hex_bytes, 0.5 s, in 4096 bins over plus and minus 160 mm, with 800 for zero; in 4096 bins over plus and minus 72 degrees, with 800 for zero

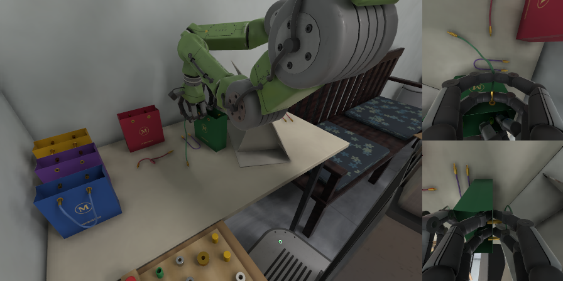R -12 368 727, 20 95 -24, 76 0 64, 0, tips 18 -6 146, 18 6 146, -18 5 146, -18 -7 146. L -81 385 671, -11 99 13, -62 -17 77, 0, tips 19 8 131, 18 -5 131, -18 -9 130, -18 9 130. Base. Camera 509, -1 59 81, 100 2 0

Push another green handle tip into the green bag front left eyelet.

800800800800800800FFF8008008008007F27F380080080080080080070B8077E9800800800FFF8008008008008087F28008067F38007F97F3800800800
